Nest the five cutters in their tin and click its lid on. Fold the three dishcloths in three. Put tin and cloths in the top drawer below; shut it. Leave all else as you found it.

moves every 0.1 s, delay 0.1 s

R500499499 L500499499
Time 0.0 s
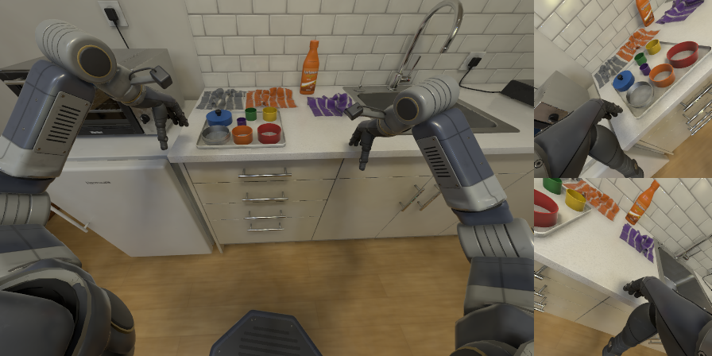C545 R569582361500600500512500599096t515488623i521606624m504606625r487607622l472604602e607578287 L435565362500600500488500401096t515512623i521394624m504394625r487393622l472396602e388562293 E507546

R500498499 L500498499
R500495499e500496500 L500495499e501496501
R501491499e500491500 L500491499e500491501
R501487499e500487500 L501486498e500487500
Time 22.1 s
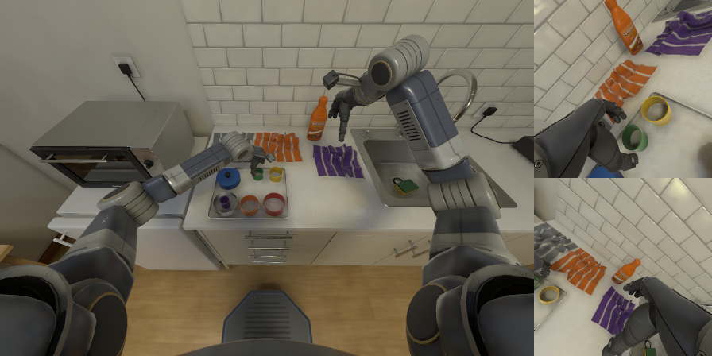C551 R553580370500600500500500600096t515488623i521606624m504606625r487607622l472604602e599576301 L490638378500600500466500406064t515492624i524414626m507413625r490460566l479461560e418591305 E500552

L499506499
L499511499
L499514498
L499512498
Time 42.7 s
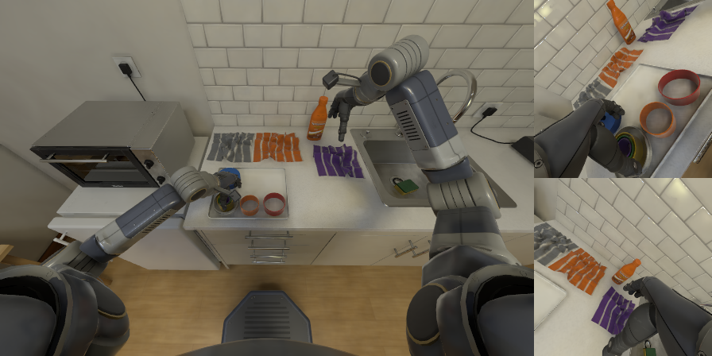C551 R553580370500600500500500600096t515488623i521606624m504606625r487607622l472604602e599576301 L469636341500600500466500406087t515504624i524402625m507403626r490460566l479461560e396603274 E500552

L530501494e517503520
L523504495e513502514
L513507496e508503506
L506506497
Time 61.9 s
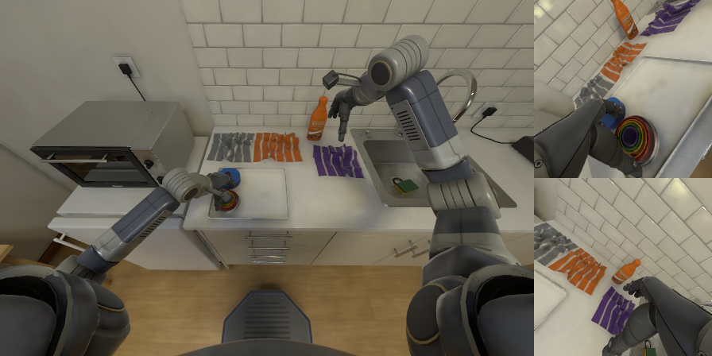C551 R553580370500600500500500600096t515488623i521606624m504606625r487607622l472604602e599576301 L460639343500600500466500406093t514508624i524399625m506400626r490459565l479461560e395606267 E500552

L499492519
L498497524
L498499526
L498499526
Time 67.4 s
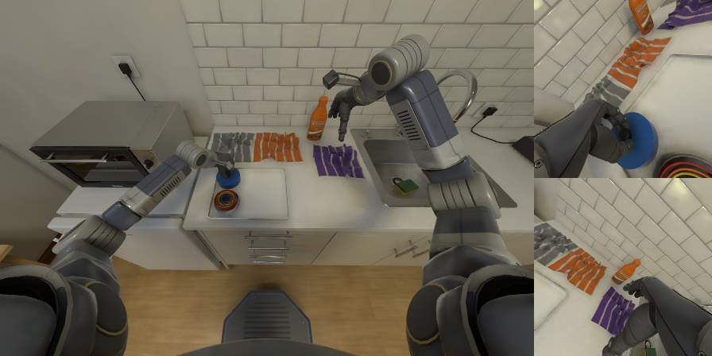C551 R553580370500600500500500600096t515488623i521606624m504606625r487607622l472604602e599576301 L458641373500600500466500406016t516469624i524439625m506439625r491460558l479460553e401599286 E500552

L500478498
L500479496
L501485491r500499499e495494500
L501492484e494498494
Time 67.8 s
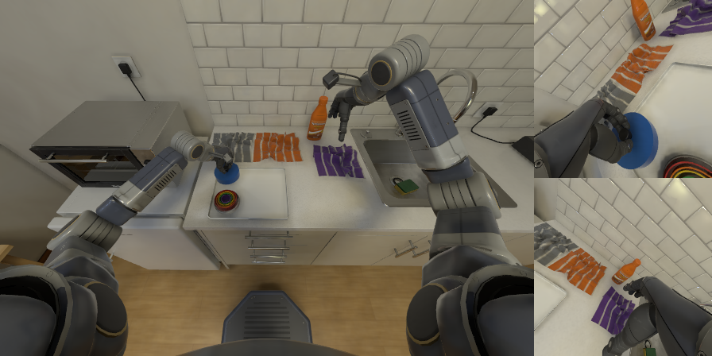C551 R553580370500600500500500600096t515488623i521606624m504606625r487607622l472604602e599576301 L458632372500600500466500406016t515469624i524439625m506439625r490459557l478459551e400596288 E500552

L501496479e494503490
L501498477r500498499e495506488
L502500476e495507487
L502500476e496506488
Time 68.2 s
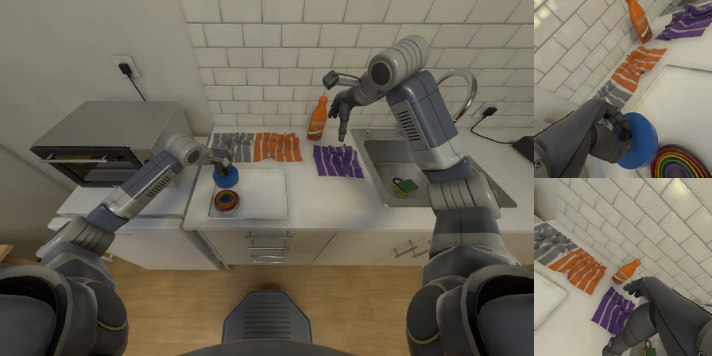C551 R553580370500600500500500600096t515488623i521606624m504606625r487607622l472604602e599576301 L458630364500600500466500406016t515469624i524439625m506439625r490458556l478459551e397597283 E500552

L502500477e496506487
L502499477e496506487
L501499476e497506487
L501500477e497506487
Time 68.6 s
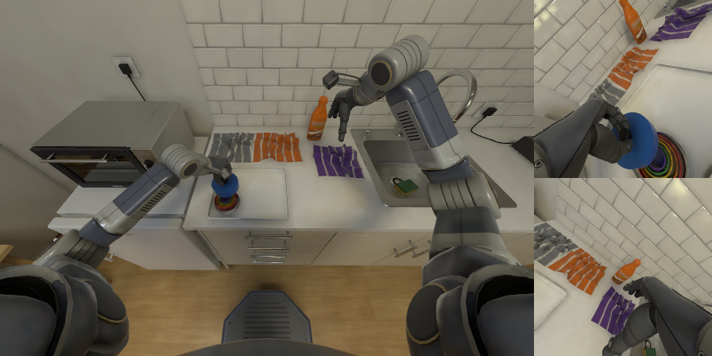C551 R553580370500600500500500600096t515488623i521606624m504606625r487607622l472604602e599576301 L459630355500600500466500406016t515469624i524439625m506439625r490457556l478459551e395600277 E500552

L502501478e498506487
L502502480e498506488
L501503487e499504492
L501505494
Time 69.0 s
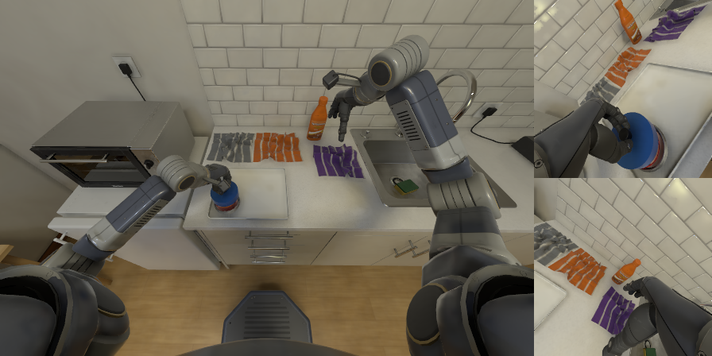C551 R553580370500600500500500600096t515488623i521606624m504606625r487607622l472604602e599576301 L460631345500600500466500406016t515469624i524439625m506439625r490457556l478459551e394603271 E500552

L500504498
hold
hold
hold
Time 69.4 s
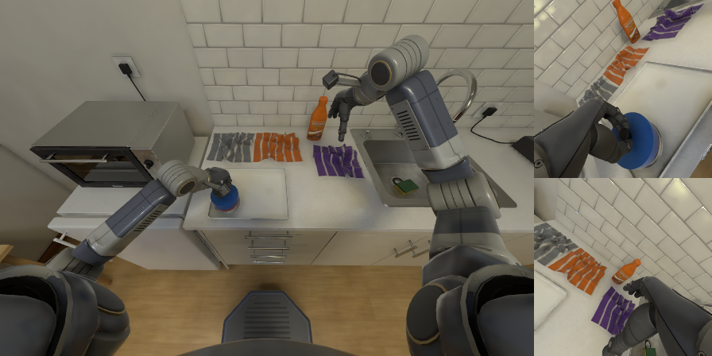C551 R553580370500600500500500600096t515488623i521606624m504606625r487607622l472604602e599576301 L460632343500600500466500406016t515469624i524439625m506439625r490457556l478459551e394604269 E500552

L500500499
L500502499
L500505499
L500507499
L500507499
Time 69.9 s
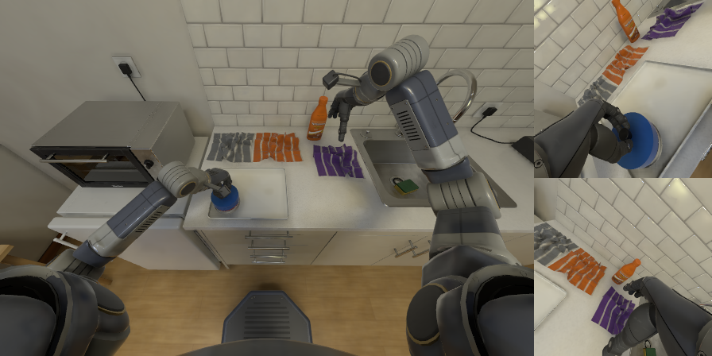C551 R553580370500600500500500600096t515488623i521606624m504606625r487607622l472604602e599576301 L460634343500600500466500406016t515469624i524439625m506439625r490457556l478459551e394604269 E500552

L500506499
L500505499
L500504499
L500504499
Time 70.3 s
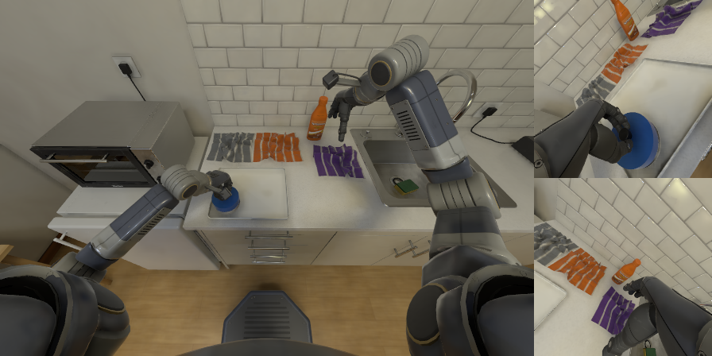C551 R553580370500600500500500600096t515488623i521606624m504606625r487607622l472604602e599576301 L460637343500600500466500406016t515469624i524439625m506439625r490457556l478459551e395606267 E500552

L500504499
L500503498
L500503498
L500502499
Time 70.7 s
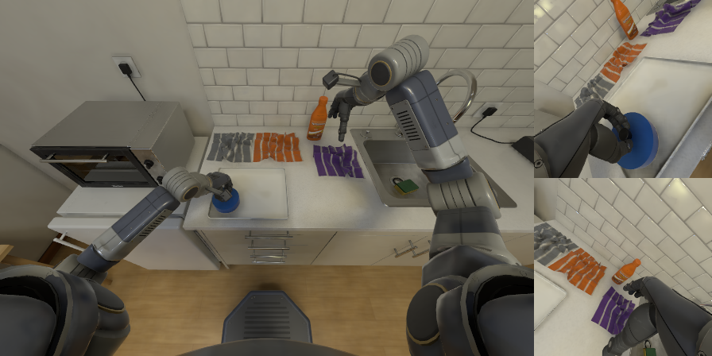C551 R553580370500600500500500600096t515488623i521606624m504606625r487607622l472604602e599576301 L460639343500600500466500406016t515469624i524439625m506439625r490457556l478459551e395606266 E500552

L500502499
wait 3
L500503499
L500504499
L500506499
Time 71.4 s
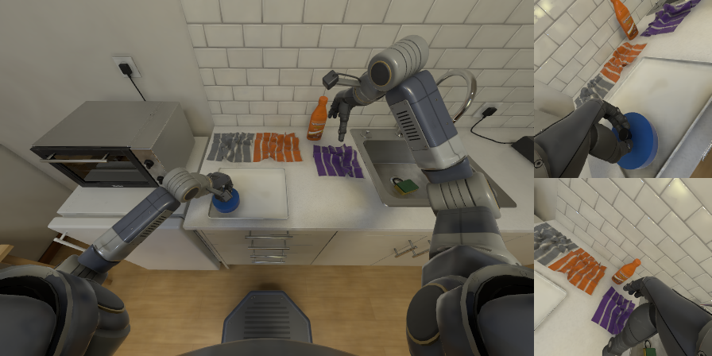C551 R553580370500600500500500600096t515488623i521606624m504606625r487607622l472604602e599576301 L460639344500600500466500406016t515469624i523439625m506439625r490457556l478459551e396607266 E500552

L500507499
L499508499
hold
L499508499
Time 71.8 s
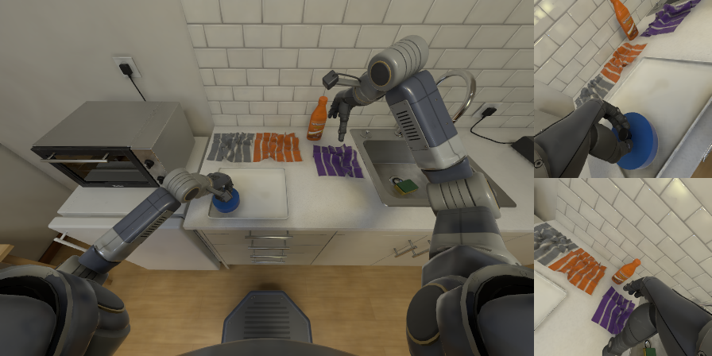C551 R553580370500600500500500600096t515488623i521606624m504606625r487607622l472604602e599576302 L460640344500600501466501406016t515469624i523439625m506439625r490457556l478459551e396607266 E500552

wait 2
L500508499
L500509499
L499510499
L499512499
L499513499499500500500
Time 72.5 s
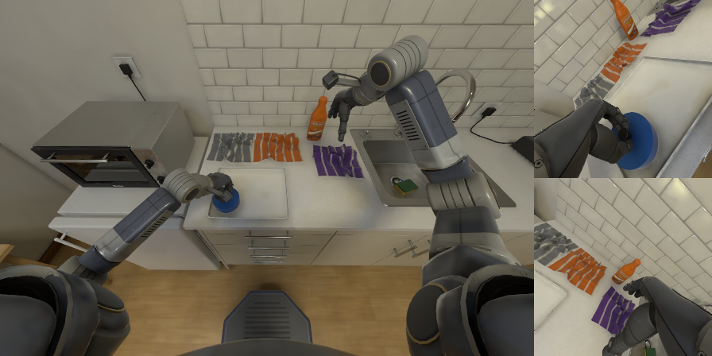C551 R553580370500600500500500600096t515488623i521606624m504606625r487607622l472604602e599576302 L460640344500600501466501406016t515470624i523439625m506439624r490457556l478459551e396607267 E500552

L499514499
L499515499
hold
hold
L499514499
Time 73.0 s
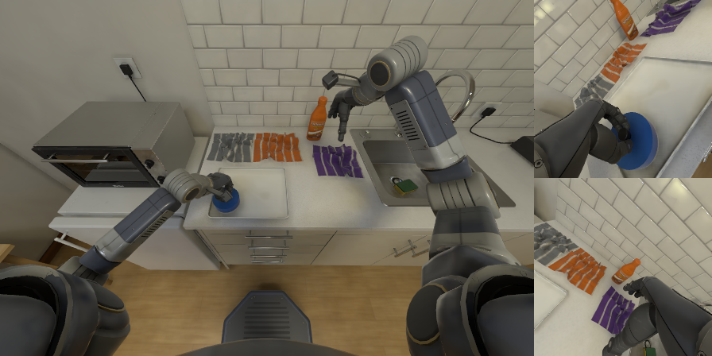C551 R553580371500600500500500600096t515488623i521606624m504606625r487607622l472604602e599576302 L460640345500600501466501406016t515470624i523439625m506439624r490457556l478459551e396608267 E500552

R499500501 L499512499
L499509499
L499506499
L499503498
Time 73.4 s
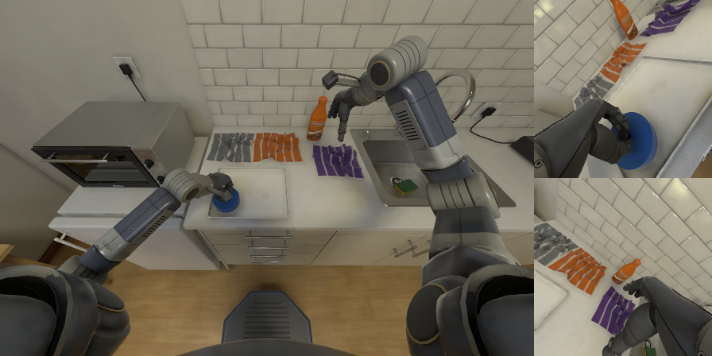C551 R553580371500600500500500600096t515488623i521606624m504606625r487607622l472604602e599576302 L460640344500600500466500406016t515470624i523439625m506439624r490457556l478459551e396607267 E500552

L499499498
L499497498e497496503
L500494499e497495504
L500491499
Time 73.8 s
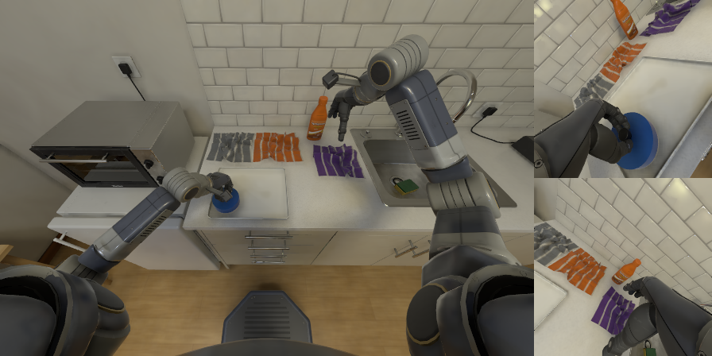C551 R553580370500600500500500600096t515488623i521606624m504606625r487607622l472604602e599576301 L460639343500600500466500406016t515469624i524439625m506438625r490457556l478459551e395606266 E500552

L500491498
L500493498
L500495499
hold
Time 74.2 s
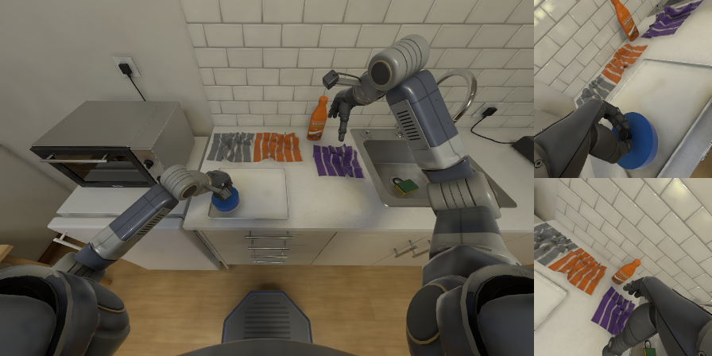C551 R553580370500600500500500600096t515488623i521606624m504606625r487607622l472604602e599576301 L460636343500600500466500406016t515469624i524439625m506438625r490457556l478459551e395605267 E500552

hold
L500499499
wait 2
L500501499
L500503499
